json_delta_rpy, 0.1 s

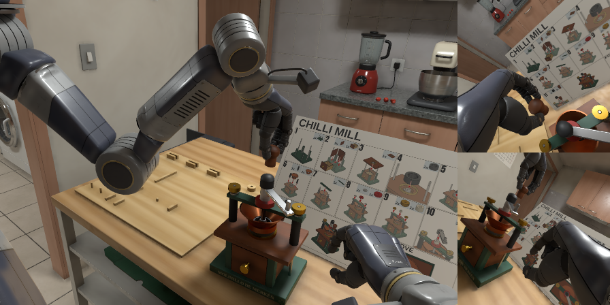R 582 -135 1023, 3 64 -77, 27 73 63, 11, tips 15 28 125, 15 66 126, 6 44 74, -10 40 66, -21 39 59. L 552 57 1141, 2 6 -100, -81 -58 -5, 22, tips 15 -29 124, 24 -66 126, 6 -66 125, -10 -43 56, -22 -42 51. Base. Camera 269 -473 1392, 31 86 -40, 94 -33 3

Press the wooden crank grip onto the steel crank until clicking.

{"left": {"position": {"x": -1.4, "y": -15.9, "z": 14.7}, "rotation": {"roll": 0.0, "pitch": -0.4, "yaw": 1.6}, "grip": 0.08}}
